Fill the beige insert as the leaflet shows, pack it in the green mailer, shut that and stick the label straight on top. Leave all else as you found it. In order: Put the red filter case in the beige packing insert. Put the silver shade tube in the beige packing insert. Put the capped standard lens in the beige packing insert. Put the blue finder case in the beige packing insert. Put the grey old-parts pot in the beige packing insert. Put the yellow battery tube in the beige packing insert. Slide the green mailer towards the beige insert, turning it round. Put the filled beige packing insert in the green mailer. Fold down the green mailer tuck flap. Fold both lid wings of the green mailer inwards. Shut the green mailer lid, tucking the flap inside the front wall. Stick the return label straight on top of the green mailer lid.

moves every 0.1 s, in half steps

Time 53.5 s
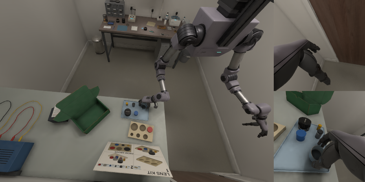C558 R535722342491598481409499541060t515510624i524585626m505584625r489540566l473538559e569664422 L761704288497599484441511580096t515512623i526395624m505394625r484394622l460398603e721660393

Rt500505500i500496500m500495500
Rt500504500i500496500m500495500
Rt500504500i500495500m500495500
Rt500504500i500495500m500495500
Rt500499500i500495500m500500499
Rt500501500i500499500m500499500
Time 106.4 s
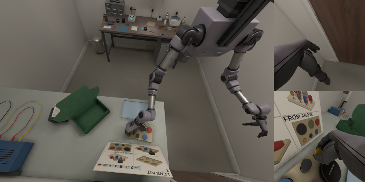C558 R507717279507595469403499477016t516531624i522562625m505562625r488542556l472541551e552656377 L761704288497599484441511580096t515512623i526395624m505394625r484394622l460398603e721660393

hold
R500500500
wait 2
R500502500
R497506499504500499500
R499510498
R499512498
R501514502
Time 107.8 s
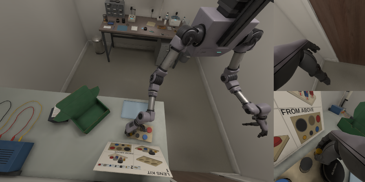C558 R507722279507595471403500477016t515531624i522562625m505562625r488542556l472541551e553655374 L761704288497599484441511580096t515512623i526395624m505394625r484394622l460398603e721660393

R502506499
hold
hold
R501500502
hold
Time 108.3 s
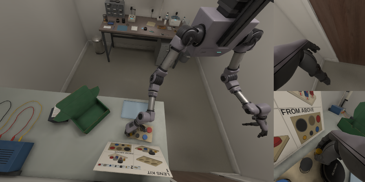C558 R507722279507595471403500477016t515531624i522562625m505562625r488542556l472541551e553655374 L761704288497599484441511580096t515512623i526395624m505394625r484394622l460398603e721660393

hold
hold
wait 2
R502500499t501507498i500497499m500497499
R502498499t500501500i500499500m500499500
Rt500499500i500501500m500501500
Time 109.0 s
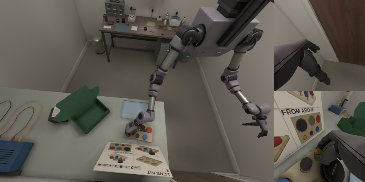C558 R507722279507595471403500477018t515530624i522563625m505563626r488542556l472541551e553655374 L761704288497599484441511580096t515512623i526395624m505394625r484394622l460398603e721660393

R500498500
Rt500499500i500501500m500501500
Ri500501500m500501500
Rt500496500i500505500m500505500
R501496502t500492500i501508500m500510499r500498504l500498504
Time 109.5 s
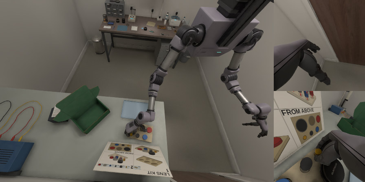C558 R507721279507595471403500477024t514527624i522566625m505566626r488542556l472541551e553655374 L761704288497599484441511580096t515512623i526395624m505394625r484394622l460398603e721660393

R504474505m500508499r500499505l501497505
R506450511t501496500r500500506l501498506
R508422514r500499506l500499505
R511404517r500499505
R511404517
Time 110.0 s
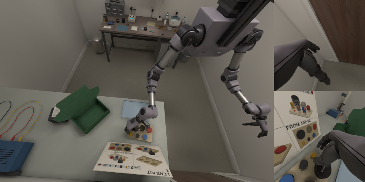C558 R509703282507595470403500477036t515521624i523572625m505573625r489540565l473538559e547656383 L761704288497599484441511580096t515512623i526395624m505394625r484394622l460398603e721660393

R511416517l500500501
R506448511
hold
R502500499502500499500
hold
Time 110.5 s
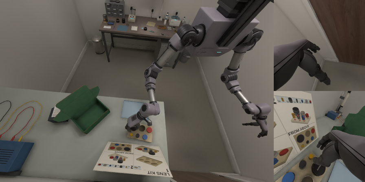C558 R510695284507596471403500477036t515521624i523572625m505573625r489540566l473538559e542654386 L761704288497599484441511580096t515512623i526395624m505394625r484394622l460398603e721660393

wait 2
Lr500502500
Lr502520501l502508504
Lr504552487l508536505
Lr505562457l512560485
Lr503543447l510554458
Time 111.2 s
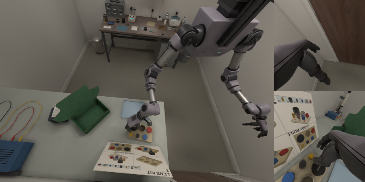C558 R510695284507596471403500477036t515521624i523572625m505573625r489540566l473538559e543654386 L761704288497599484441511580096t515512623i526395624m505394625r489455595l471448601e721660393

Lr501515459l505528454
Ll501506473
Lr500500495l500499490
R501500502500498500500 L499500498r500500498l500499496
R515508511502492499500 L500496489501504504500
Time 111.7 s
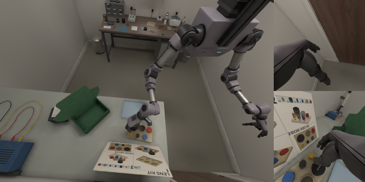C558 R511695284507596472403500476036t515521624i523572625m505573625r489540566l473538559e542654386 L761704288497599484441511580096t515512623i526395624m505394625r489460566l473463561e721660393

R533518526504484500500 L498490477504512509500
R559528542508474499500 L497478465504520516500
R572532556510466498500 L492470456505526519500
R578532567510462498500 L485458448501530521500
R577526569507464497500 L482452451499532520500
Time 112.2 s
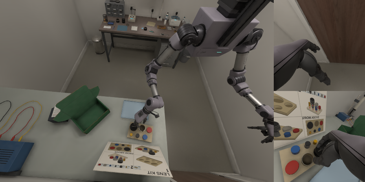C558 R528702298514597482413503451036t515521624i523572625m505573625r489540566l473538559e544657400 L758696278479597489458501591096t515512623i526395624m505394625r489460566l473463560e727654382

R578522576507464497500 L483454460496528517500
R574516577507464497500 L488462473496520512500
R572510578505464496500 L492482486498512507500
R574504579504466492500 L498492494
R578496571500466487500
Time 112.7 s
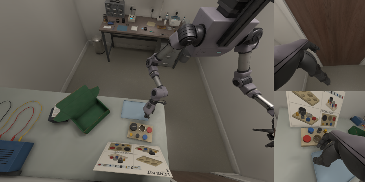C558 R548705318522597491433509427036t515521624i523572625m505573625r489540566l473538559e548657421 L755690273471595491471500596096t515512623i526395624m505394625r489460566l473463560e731648375

R584488565496466482500
R588480557490468478500
R590474552486472475500
R587464550484474474500
R581456546482476475500
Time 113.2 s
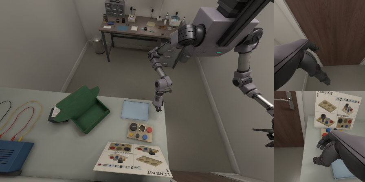C558 R572698333542590489456509410036t515521624i523572625m505573625r489540566l473538559e552652440 L755690273471595491471500596096t515512623i526395624m505394625r489460566l473463560e731649375

R563458536485482478500
R544466526489488483500
R524480512494494489500
hold
hold
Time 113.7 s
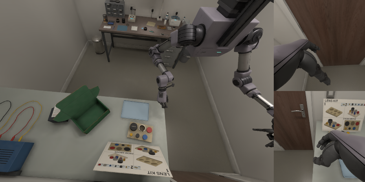C558 R581691337551585486464507407036t515521624i523572625m505573625r489540566l473538559e554648448 L755690273471595491471500596096t515512623i526395624m505394625r489460566l473463560e731649375

hold
hold
R500500500 B499496497
B498488492
B496479485
